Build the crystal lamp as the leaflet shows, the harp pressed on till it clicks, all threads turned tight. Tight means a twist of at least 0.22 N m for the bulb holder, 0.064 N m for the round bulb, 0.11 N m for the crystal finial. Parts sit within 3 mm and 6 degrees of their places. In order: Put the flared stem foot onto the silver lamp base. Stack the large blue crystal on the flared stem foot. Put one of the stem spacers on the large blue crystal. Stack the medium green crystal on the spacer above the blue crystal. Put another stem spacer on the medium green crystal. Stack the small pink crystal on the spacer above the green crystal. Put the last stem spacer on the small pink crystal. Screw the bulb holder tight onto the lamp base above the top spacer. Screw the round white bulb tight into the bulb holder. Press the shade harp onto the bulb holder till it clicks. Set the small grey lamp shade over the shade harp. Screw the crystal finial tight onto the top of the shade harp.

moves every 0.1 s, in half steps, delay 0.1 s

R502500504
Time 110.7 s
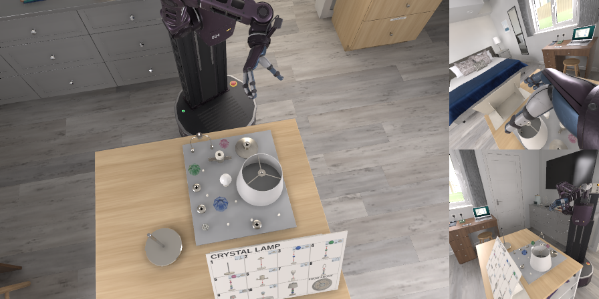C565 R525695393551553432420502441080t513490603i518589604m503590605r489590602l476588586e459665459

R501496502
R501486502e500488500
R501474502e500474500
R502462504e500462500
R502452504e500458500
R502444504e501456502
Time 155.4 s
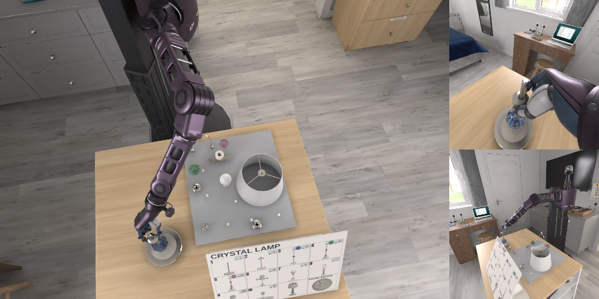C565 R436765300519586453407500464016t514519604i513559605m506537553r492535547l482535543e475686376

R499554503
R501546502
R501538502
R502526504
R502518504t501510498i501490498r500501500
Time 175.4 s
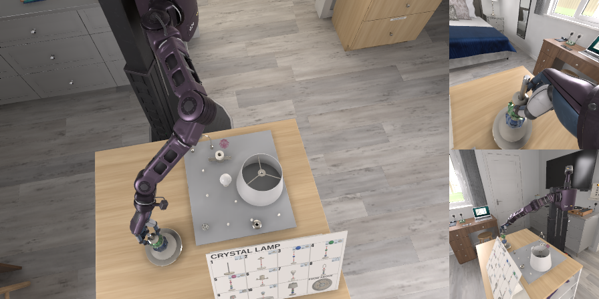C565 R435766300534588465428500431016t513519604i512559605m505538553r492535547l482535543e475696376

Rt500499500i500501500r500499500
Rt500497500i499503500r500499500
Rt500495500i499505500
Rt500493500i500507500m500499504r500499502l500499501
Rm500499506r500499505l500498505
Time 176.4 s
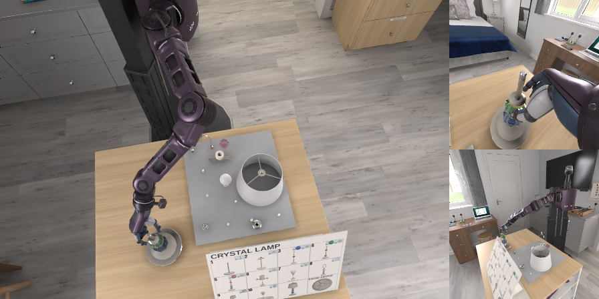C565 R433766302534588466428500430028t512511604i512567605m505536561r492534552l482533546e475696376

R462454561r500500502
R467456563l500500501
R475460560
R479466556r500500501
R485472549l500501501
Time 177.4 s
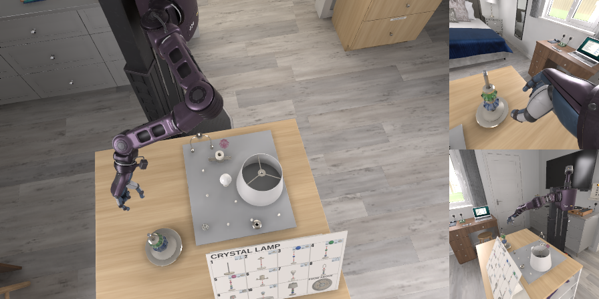C565 R422750325534587465428500430028t512511604i512567605m505536562r492534556l482533550e481689379

hold
R499498503 B502501505
B509504519
B518508536
B523510547
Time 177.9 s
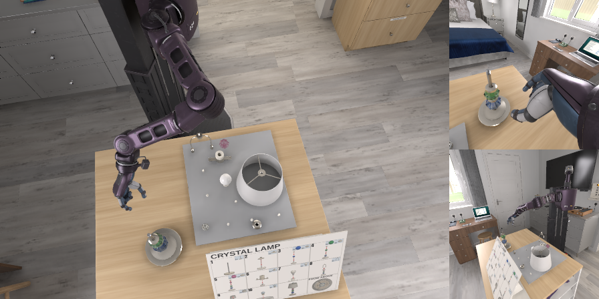C565 R426750325535587466430501429028t512511604i512567605m505536562r492534556l482533550e484689380

B522510547
B516507535
B507503516
hold
hold
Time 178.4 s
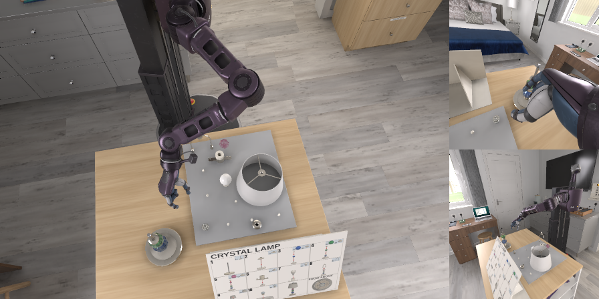C565 R460750327538588471440500420028t512511604i512567605m505536562r492534556l482533550e508689388

hold
hold
hold
hold
hold
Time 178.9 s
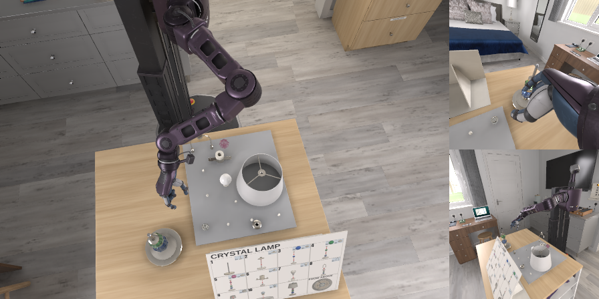C565 R458750327539588471440500420028t512511604i512567605m505536562r492534556l482533550e508689388

R512508525500510500500t500494500i500507500
R528516549500520500500
R543524569500528500500
R549528579501534502500
R552532587501538502500
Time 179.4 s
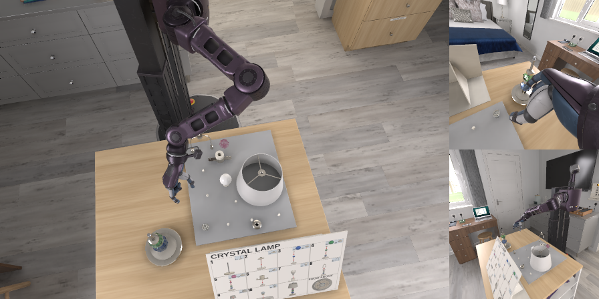C565 R461752332536587468433500426036t512506604i512573605m505536562r492534556l482533550e516689395

R553532589500538500500
R552532591502540499500
R553530593503540501500
R553528593503540501500
R551528594502540499500
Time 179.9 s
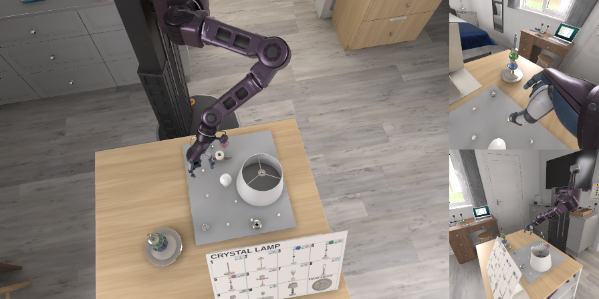C565 R474761355523588458412500453038t512505604i512574605m505536562r492534556l482533550e532687420

R547530595502540499500
R545532594502538499500
R541534596502538499500
R538534593500538500500
R530530585501536502500e505512561
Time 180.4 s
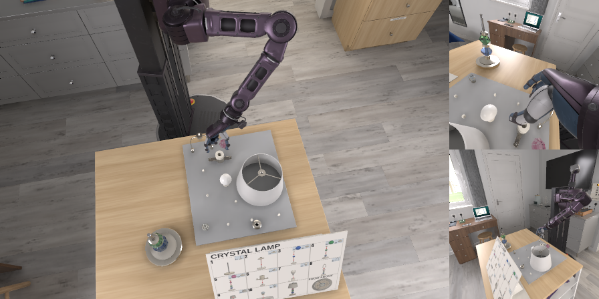C565 R487769381505588453401500490038t512505604i512574605m505536562r492534556l482533550e537683440

R524528575502532499500e504526568
R523534573504530498500e501534566
R525540576504532498500e498534559
R522546575504532498500
R517550562501530497500
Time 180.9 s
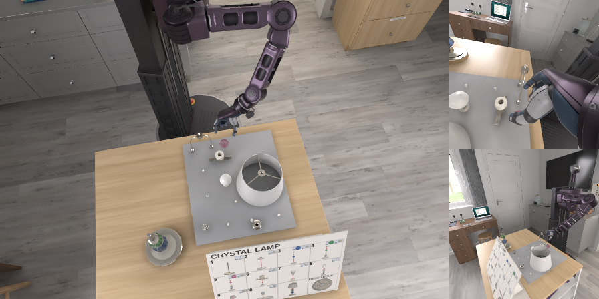C565 R493778402490588454402500520038t512505604i512574605m505536562r492534556l482533550e538689458

R512552545501528497500e495548519
R506552526502522499500e496548502
R503542512502516499500
R500524504
R500508500499504498500
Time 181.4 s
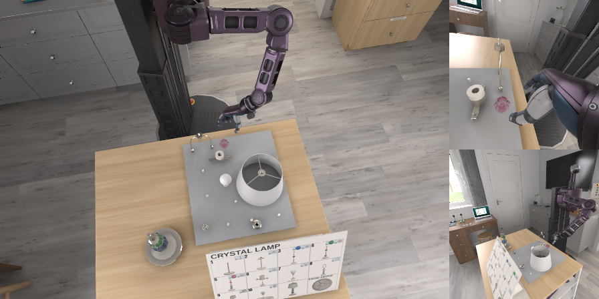C565 R495790412481589458409500541038t512505604i512574605m505536562r492534556l482533550e537700461

hold
R499498503500500500500
R497504497t500503500i500496500
R490524480t501508500i501492500m500500499r500500499l500500499
R484542466t500502500i500498500m500500501r499500500l500500501
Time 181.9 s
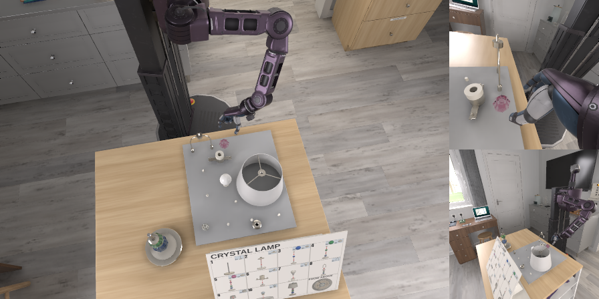C565 R495792412480589458409500542037t512505604i512574605m505536562r492534556l482533550e537701460

R481546464r499500500e496540452
R484540470m500500501r500500501l500500501
R489532479
R493524488t500509500i500490500
R496512495t500504500i500496500r500500499
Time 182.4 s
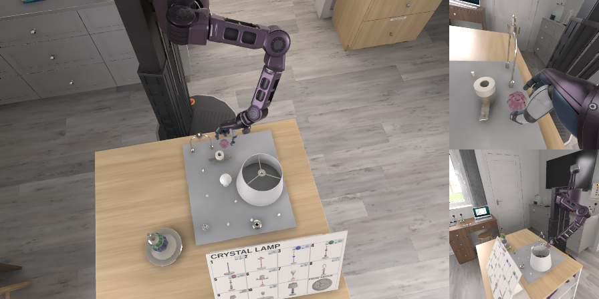C565 R491803404480589458409500542034t512507604i513571605m505536563r492534556l482533550e535711450

Rt500502500i500499500
R498500501t500504500i500495500
Ri500495500
hold
R499498503t500501500i500498500
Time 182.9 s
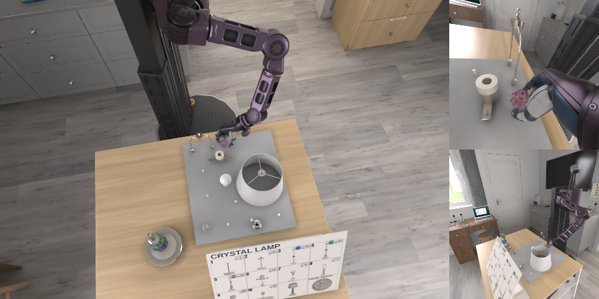C565 R491804403480589458409500542024t512514604i512564605m505536563r492534555l482533550e535713449

Rt501507499i501493499m500500498r500500499l501500499
Rt501513498i502487498m500500497r500500497l501500498
R499490503t501515497i502485497
R498466501t501516497i502485497m500500497l501500498
R500440496500496500500m500500497r500500498l501500498
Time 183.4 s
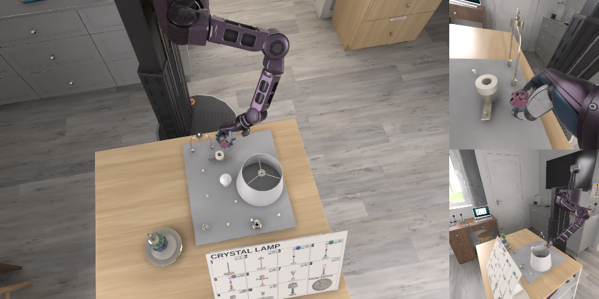C565 R491804403480589458409500542022t513515604i513562605m505536560r492534553l482533549e535712449

R498420479500492500500i501485497r500500498e515424483
R496412458500488500500m500500497r500500498l500500498e512414465
R492412438500486500500e505412448
R491414426498484501500m500500497r500500498l500500498
R489420420498482501500e491432445
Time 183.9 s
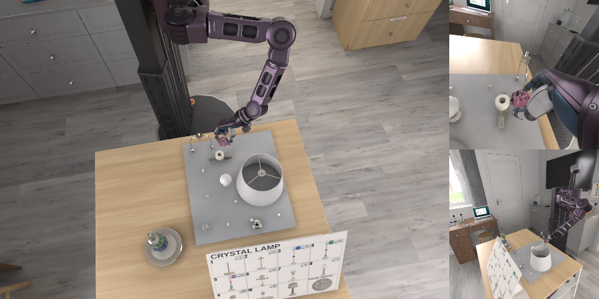C565 R490784394484589457406500535021t512515604i512562605m506536556r492533551l482533546e538693442

R485424415498482501500e487442447
R477430410500484500500m500501498r500501498l500501498e484452444
R469436407498484501500e478460440
R462444405498484501500e472464431
R455450406498484501500e470474432
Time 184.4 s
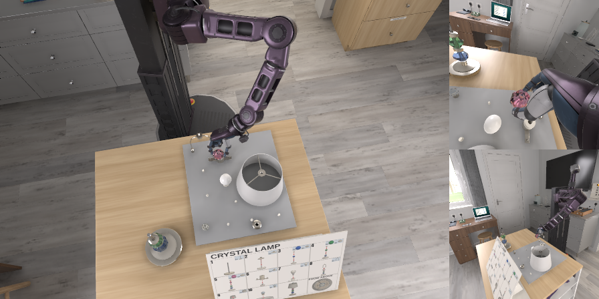C565 R487767374490589456402500522022t512515604i512562605m506537553r492534548l482534544e534678428

R448454404498482501500r500501500l500501499e464476428
R445460406498482501500
R441464407498484501500
R437464409497484499500r499501499
R435464410497482499500
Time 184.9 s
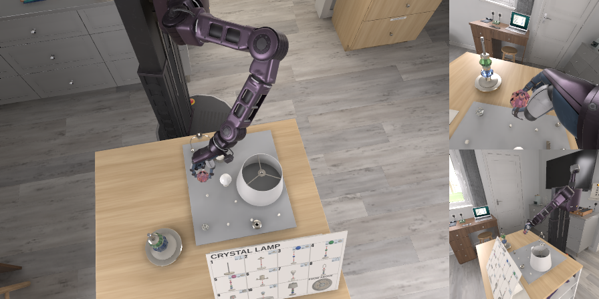C565 R473754346497589455400500506022t512515604i512562605m506537553r492535548l482535542e523671408

R432466411498482501500
R431466414498484501500
R429468415497484499500
R428468417497484499500
R430470423498484501500
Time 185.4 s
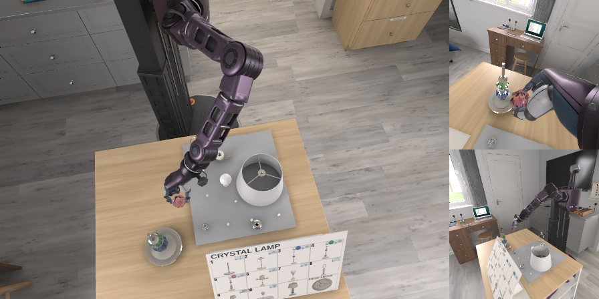C565 R457747325504589455400500492022t512515604i512562605m506537553r491536547l482535542e504665390

R435472431498486501500
R444478441497488499500
R453484448497490499500
R460492456498490501500
R472504468498492501500
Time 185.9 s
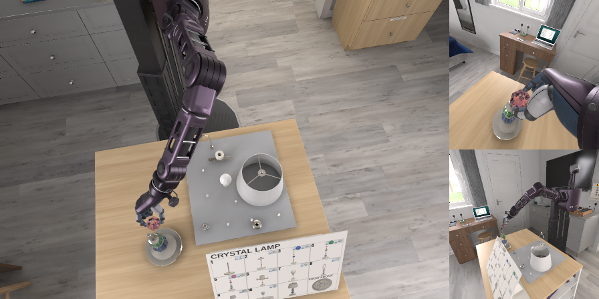C565 R439741305510589456402501479022t512515604i512562605m506537553r491536547l482535542e482663380

R482510482
R493506492498498501500
hold
hold
hold
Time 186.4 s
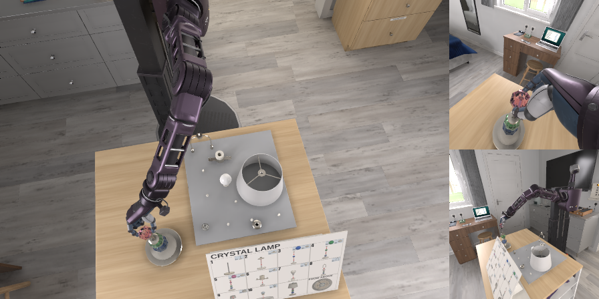C565 R435742300512589456403500475022t512515604i512562605m506537553r491536547l482535542e475666377

hold
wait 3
R503498503
R505502502
R505506502
R503510503
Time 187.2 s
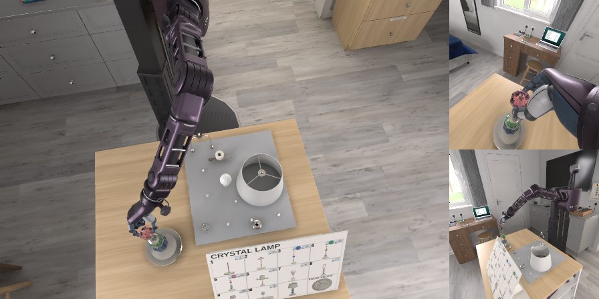C565 R435743300512589456403500475022t512515604i512562605m506537553r491536547l482535542e476666377

R503510503
R502510504
R501508502
R501506502
hold
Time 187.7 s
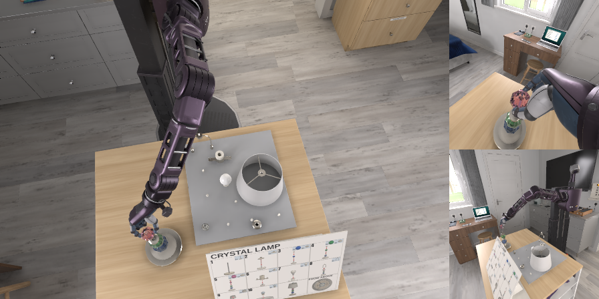C565 R436746300512589456403500475022t512515604i512562605m506537553r491536547l482535542e476669377

hold
hold
R500518504
R502536504
R501546502
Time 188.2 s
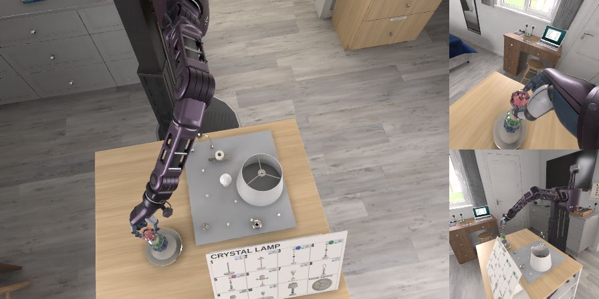C565 R436749300512589456403500475022t513515604i512562605m506537553r491536547l482535542e476670376

R503544501
R502536504
R502530504
R502522504
R501516502t500512498i502488498
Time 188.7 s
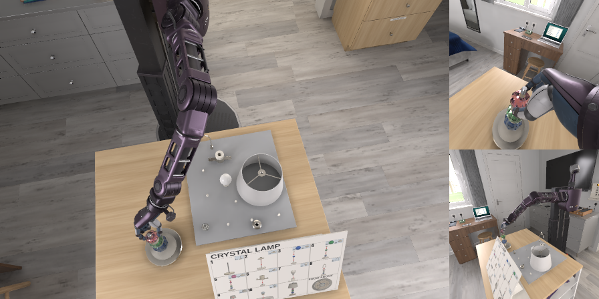C565 R436759300511589456403500475022t513515604i512562605m506537553r491536547l482535542e477679375

R501508502t500504500i501496500
R502502504500498500500t500499500i500501500
Rt500497500i499503500
Rt500495500i499505500
Rt500492500i500508500m500499504r500500503l501498502
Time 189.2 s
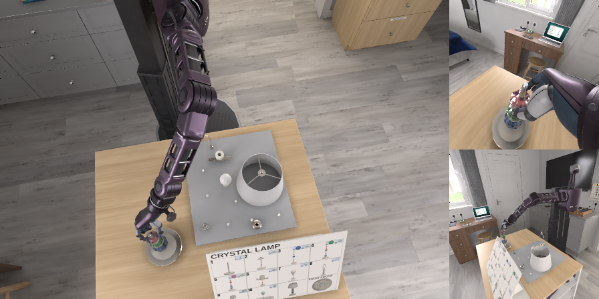C565 R436761300512589456403500474025t513514604i512564606m506537553r491536547l482535542e477681374

Rt500495500m500498506r500499503l500498504
Ri501503500m500499507r500498506l500499503
R499494509m500500505r500500504l500499505
R494482528499498498500m500501504r500500503
R496472549499492498500r500500502
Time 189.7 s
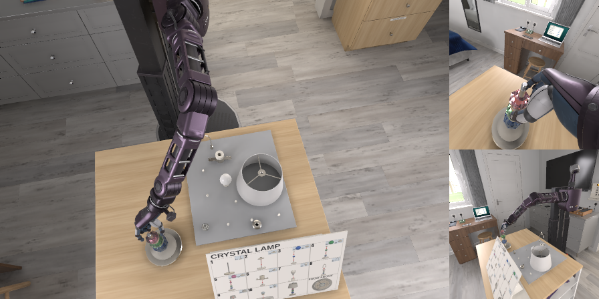C565 R436760301512589456403500474033t512507604i513571606m506536560r491534553l482533547e477681375

R516474567497482499500r500500502
R543488569498472501500t500502500i500499500r500499502l501500501
R572510555498466501500t500507500i500494500m500500499r500500501l501501500
R593532538497462499500t500501500i500499500m500500501l500501501e554520517
R600544524497462497500t500499500i500501500e546532514
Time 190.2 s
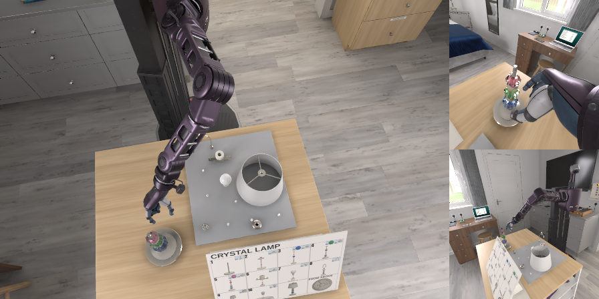C565 R446758315522588458411500454029t512511604i513568606m506537562r491534555l482533549e488673379

R601546520497462497500m500500501l500500501e542536513
R597546517497462497500e535538512
R600550513497460497500
R599552510498460496500
R598552508498462496500
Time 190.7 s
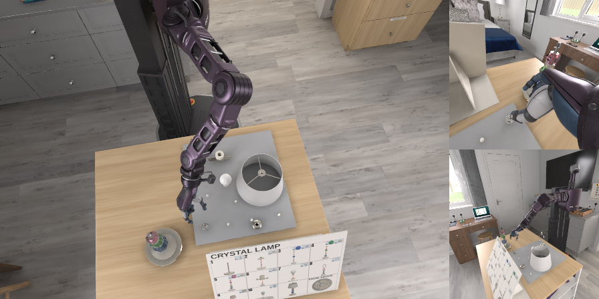C565 R470770319536586464430500428032t512508604i513570606m506537563r491534555l482533550e500683383

R595550507498462496500
R595550507498462496500
R588548505499466498500e523560521
R579546503499468498500e527572528
R568544503499472498500e520576528
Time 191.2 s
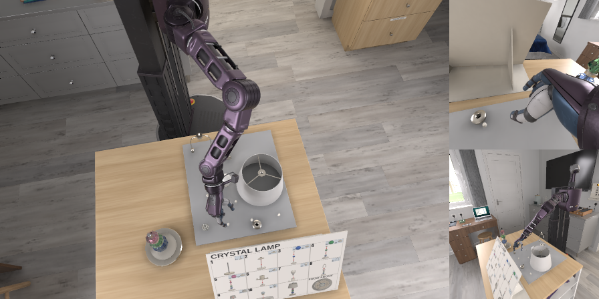C565 R497785321549585479460500408032t512508604i513571606m506537563r491534555l482533550e506696388

R559538502498476496500e514570529
R548534502498480496500e505562524
R533526502499484498500e498548516
R518514501
hold
